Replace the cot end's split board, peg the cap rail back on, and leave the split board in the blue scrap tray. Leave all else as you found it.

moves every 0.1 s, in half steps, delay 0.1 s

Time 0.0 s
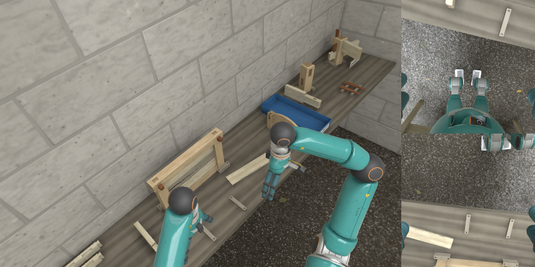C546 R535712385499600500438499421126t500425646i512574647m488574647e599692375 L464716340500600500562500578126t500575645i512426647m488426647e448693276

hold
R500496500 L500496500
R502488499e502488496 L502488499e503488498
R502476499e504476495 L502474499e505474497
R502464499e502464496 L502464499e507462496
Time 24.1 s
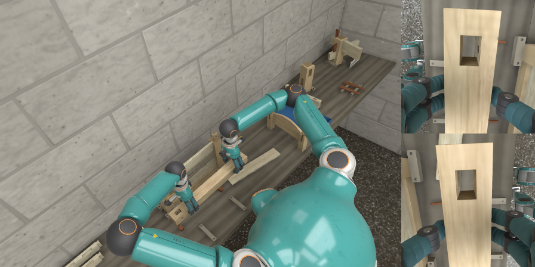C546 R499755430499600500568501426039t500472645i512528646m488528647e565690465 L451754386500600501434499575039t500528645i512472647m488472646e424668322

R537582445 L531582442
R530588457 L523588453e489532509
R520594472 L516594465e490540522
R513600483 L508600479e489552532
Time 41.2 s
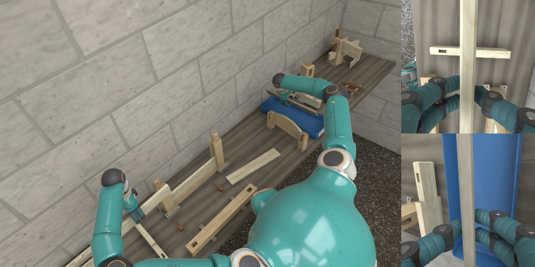C546 R586765545537587534436550441007t500488645i512512647m488512646e605696465 L405731372500600500434500575007t500512645i512487646m488488646e422670300

R502500499
hold
hold
R508506505
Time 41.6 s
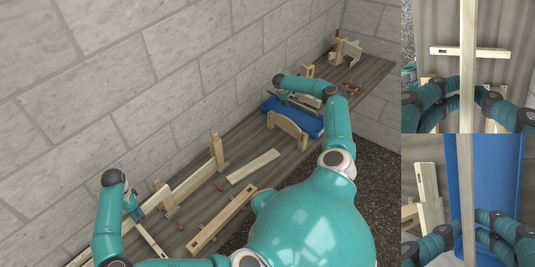C546 R587765545537587534436550442007t500488645i512512647m488512646e605696465 L405731372500600500434500575007t500512645i512487646m488488646e422670299

R517516509
R531530517
R542540524
R546550526
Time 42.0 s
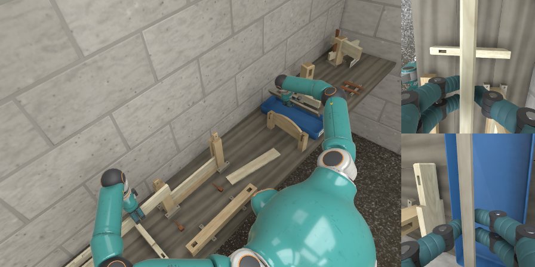C546 R593771549537587534436550442007t500488645i512512647m488512646e604699465 L405731372500600500434500575007t500512645i512487646m488488646e422670300

R540556525
R530562519
R520566514
R512562509
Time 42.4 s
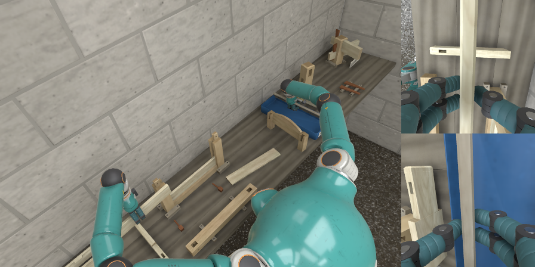C546 R600784553537587534436550441007t500488645i512512647m488512646e600709466 L405731372500600500434500575007t500512645i512487646m488488646e422670300

R509554507
R505542504
R501530502
R500516500
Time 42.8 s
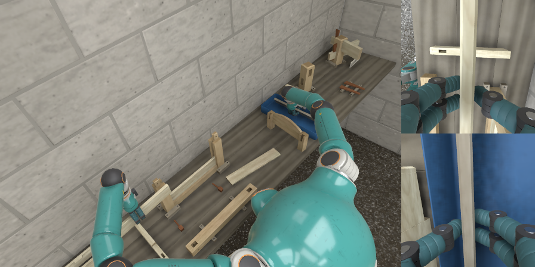C546 R601794554537587534436550441007t500488645i512512647m488512646e596717466 L405731372500600500434500575007t500512645i512487646m488488646e422670299

R500508500
Ri500490496m500491497
hold
hold
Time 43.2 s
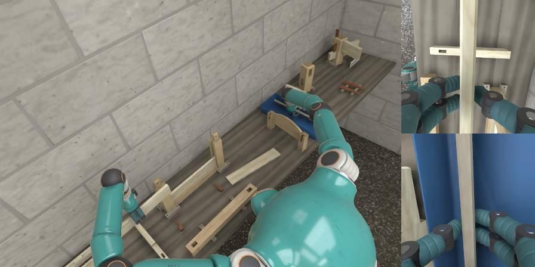C546 R601795554537587534436550441007t500488645i512512647m488512647e596718466 L405731372500600500434500575007t500512645i512487646m488488646e422670299

R500502500t500505498i500495498m500495498
Rt500499500i500499500m500500499
R500502500t500498500i500502500m500502500
Rt500498500i500503500m500503500
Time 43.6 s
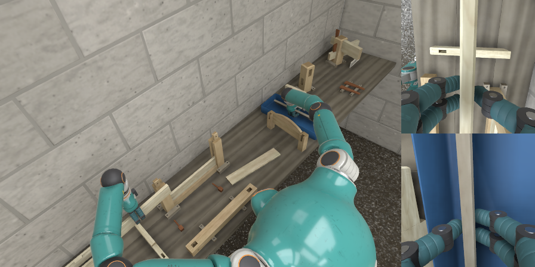C546 R601795554537587534436550441010t500486645i512513647m488513647e595718466 L405731372500600500434500575007t500512645i512487646m488488646e422670300

Rt500497500i500504500m500504500
Rt500493500i500508500m500507500
Rt500484500i500515500m500515500
Rt500485500i500514500m500514500
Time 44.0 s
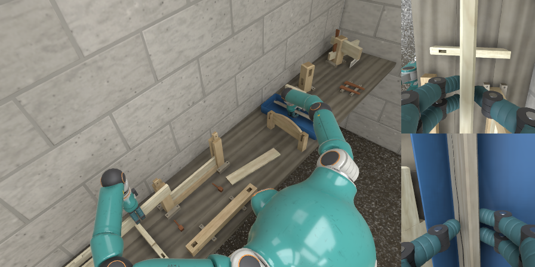C546 R601796554537587534436550441026t500478645i512521647m488521647e595718466 L405731372500600500434500575007t500512645i512487646m488488646e422670300

R497498499
R495494496
R490488492e512476500
R486480488e517466501
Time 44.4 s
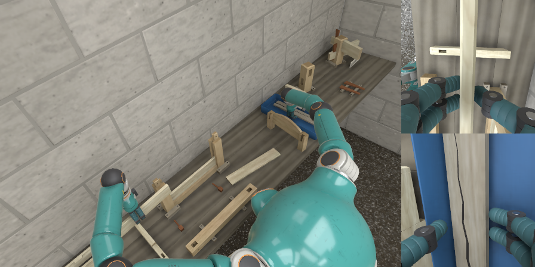C546 R600794553537586534436550441046t500468645i512531647m488531647e597716466 L405731372500600500434500575007t500512645i512487646m488488646e422670300

R486462488e524460497
R486442485498496501500e530450496
R484424481496488500500e540438490
R481418472489478502500e546436487
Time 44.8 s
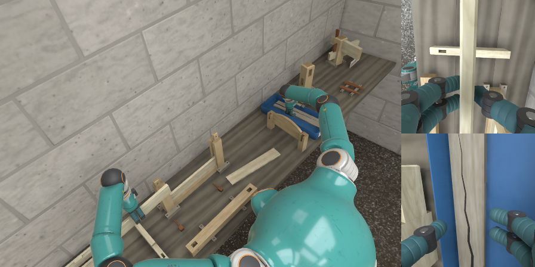C546 R596782550535587535439549439046t500468645i512531647m488531647e603705465 L405730372500600500434500575007t500512645i512487646m488488646e422670299

R474414464485468502500
R468406458481460504500
R461420451479456503500
R456438445480456502500
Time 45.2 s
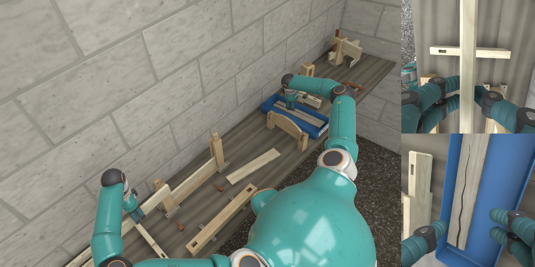C546 R590764541524592531458539418046t500468645i512531647m488531647e614692461 L405731372500600500434500575007t500512645i512487646m488488646e422670300

R445460440480458502500
R438478432481462504500
R432496424483464503500
R428506422483464503500
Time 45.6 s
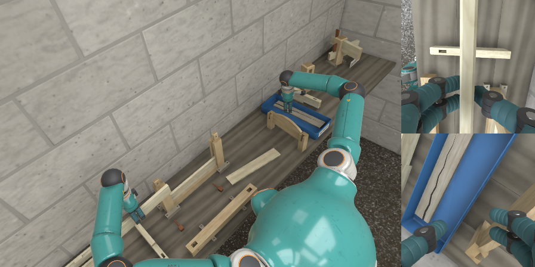C546 R576759526514596525484527405046t500468645i512531647m488531647e619688458 L405731372500600500434500575007t500512645i512487646m488488646e422670300

R427512420483464503500e496490500
R426512419483464503500
R427512420483464503500
R425512421483464503500
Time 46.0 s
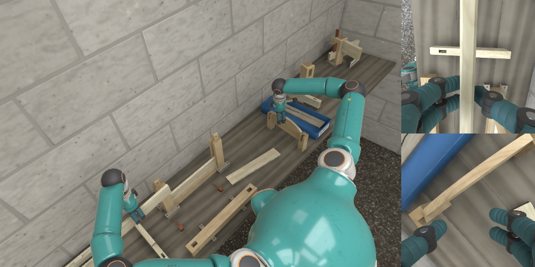C546 R560761508507598516510515402046t500468645i512531647m488531647e617687458 L405731372500600500434500575007t500512645i512487646m488488646e422670299

R427520420483466503500 Lt500488495i500510496
R429526424485468502500
R431534427487472501500
R432540429488476503500
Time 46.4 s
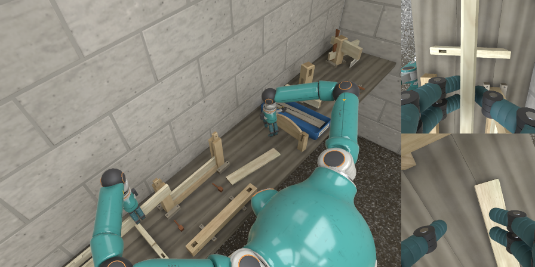C546 R545767491503600506533505406046t500468645i512531647m488531647e611690462 L405731372500600500434500575007t500512645i512488646m488488646e422670300

R433548431489478502500e453520519
R434554432491480501500e447524520
R440554438492484502500e447528517
R448554445492486502500
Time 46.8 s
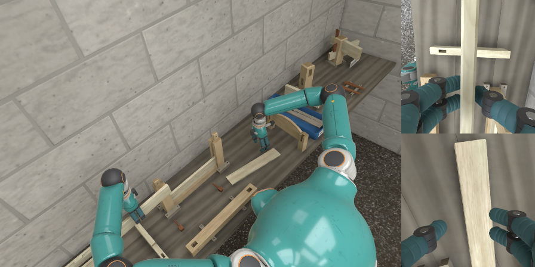C546 R531778476502600500547499412046t500468645i512531647m488531647e600696466 L405731372500600500434500575007t500512645i512488646m488488646e422670300

R460534461495490503500
R477524474498494501500
R490510487
hold
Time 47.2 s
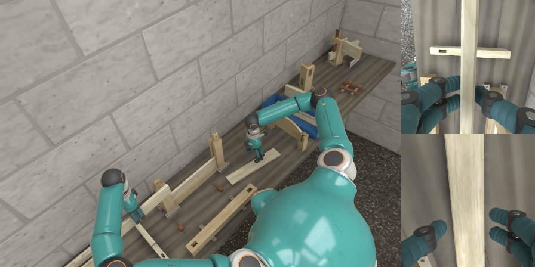C546 R525784470501600498551498414046t500468645i512531647m488531647e595699467 L405731372500600500434500575007t500512645i512488646m488488646e422670299

hold
hold
R501512502t500492500i500508500m500508500 Lm500512495
R499524503t500486500i500514500m500514500
R501544502
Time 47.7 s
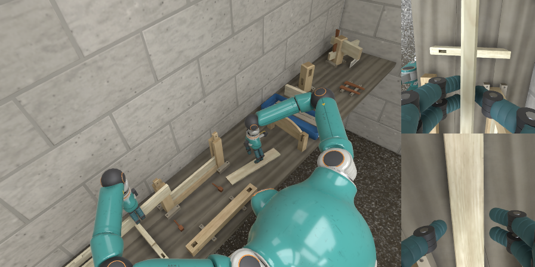C546 R525785470501600498551498414053t500464645i512534647m488534647e594700467 L405731372500600500434500575007t500512645i512488646m488488646e422670300

R501560502i500508499
R501562502
R500552500498500501500
R500540500
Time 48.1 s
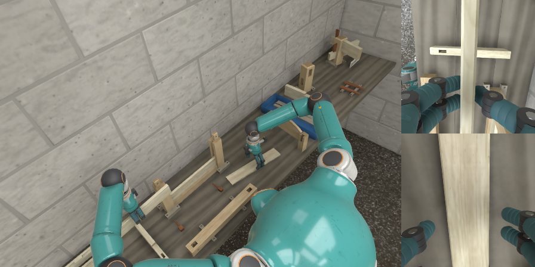C546 R525797470501600497551497414073t500454645i512545647m488544647e592707467 L405731372500600500434500575007t500512645i512488646m488488646e422670300

R500532500
R500520500e491504501
R500512500
hold
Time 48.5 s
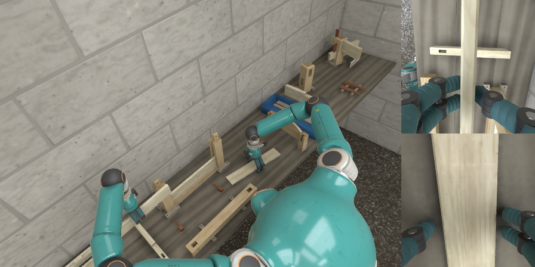C546 R525803470501600497551498414073t500455645i512545646m488545647e591709467 L405731372500600500434500575007t500512645i512488646m488488646e422670300

hold
Rt500498501
hold
Rt500504501i500495500m500496500
Rt500512500i500488500m500488500
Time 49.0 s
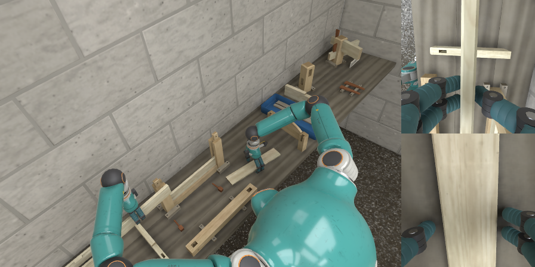C546 R525803470500600498551499414072t500455645i512545646m488545647e591709467 L405731372500600500434500575007t500512645i512488646m488488646e422670300

Ri500488500
Rt500505500i500497500m500497500
Rt500515498i500491499m500491499
Rt500526493i500482496m500483496
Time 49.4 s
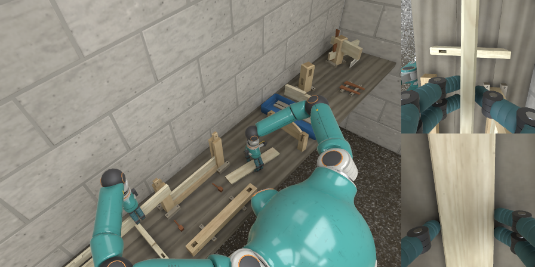C546 R525803471500600499551499414058t500460646i512536646m488536647e591709467 L405731372500600500434500575007t500512645i512488646m488488646e422670300

Rt500529492i500480495m500480495
R504504495i500480496m500481496
R504498495t500525494i500481496m500482496
R502486496499498498500t500523495i500482497m500483497
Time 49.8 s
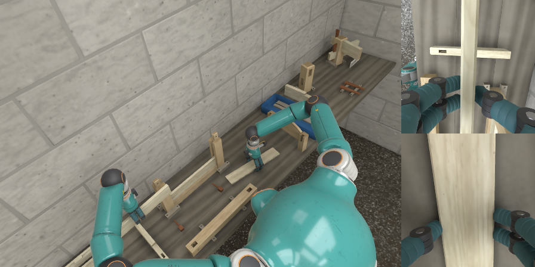C546 R525803471500600498551498414052t500464645i512533646m488533646e591709468 L405731372500600500434500575007t500512645i512488646m488488646e422670300

R501470497503498501500t500522495i500483497m500484497
R496444498511500507500t500521496m500484497
R492428495517498513500t500520496i500484497m500485497
R478422487526496520500t500519496
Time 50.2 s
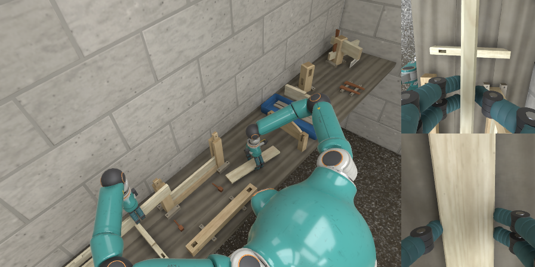C546 R525794470497600503552505415052t500465645i512534646m488534646e595703467 L405731372500600500434500575007t500512645i512488646m488488646e422670299

R466428478532496523500i500485497m500486497
R448430471540496528500t500518496
R435434465545496532500
R428436461547494535500m500487497
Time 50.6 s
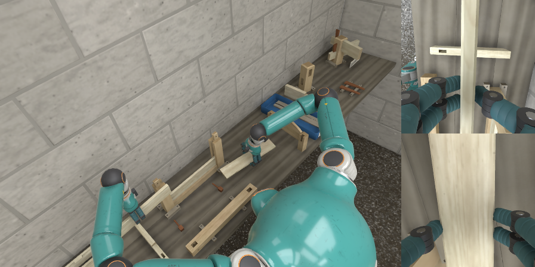C546 R515778466478593528551536422052t500464645i512534646m488534646e596699467 L405731372500600500434500575007t500512645i512488646m488488646e422670300

R426436462547494535500i500486497
R422436463546494533500t500517496
R420438464543494533500
R419440462542494531500e403526497
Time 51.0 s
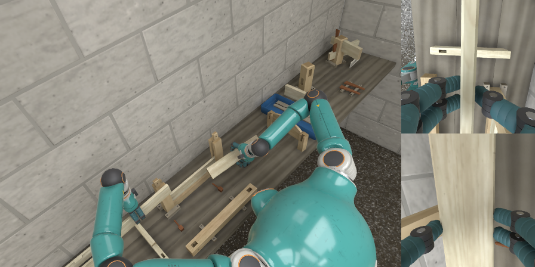C546 R499764458455570555540571442052t500464645i512534646m488534646e581703468 L405731372500600500434500575007t500512645i512488646m488488646e422670300

R418442460540496532500e394524491
R415442460538496529500
R415444462537496527500
R414444461536496525500
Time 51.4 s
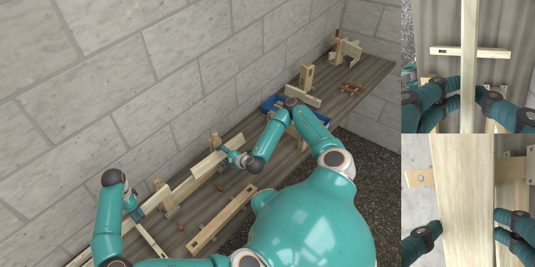C546 R480751449440540569524591467052t500464645i512534646m488534646e558708464 L405731372500600500434500575007t500512645i512488646m488488646e422670299

R415446460533496524500
R417448463532496523500
R428456469529496522500
R447468478522498517500
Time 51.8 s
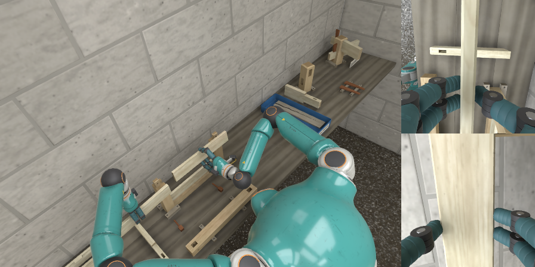C546 R462738441434511574507599491052t500464645i512534646m488534646e540709456 L405731372500600500434500575007t500512645i512488646m488488646e422670299

R467480484512498509500
R484490493507498503500
hold
hold
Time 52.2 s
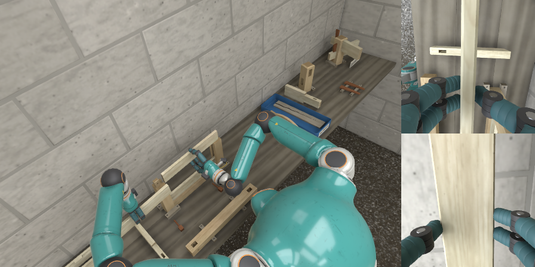C546 R456734438432500574500600500052t500464645i512534646m488534646e536709453 L405731372500600500434500575007t500512645i512488646m488488646e422670299

hold
R495506508 L500500500
R487512517
R477520528500502500500
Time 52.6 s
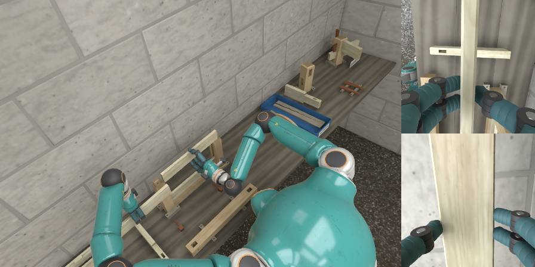C546 R455736440432500574500600500052t500464645i512534646m488534646e536709453 L405731372500600500434500575007t500512645i512488646m488488646e422670299

R471528534
R476532526497502499500
R486532515
R492524507e497506495
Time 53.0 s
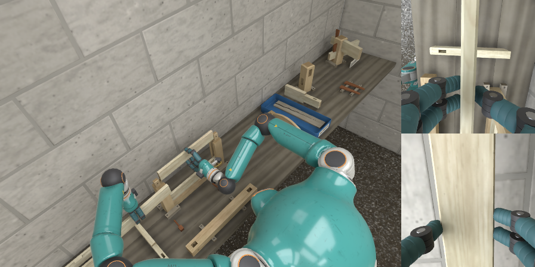C546 R450742446434501575500600499052t500464645i512534646m488534646e536713452 L405731372500600500434500575007t500512645i512488646m488488646e422670300

R499516503
R500504500
hold
hold
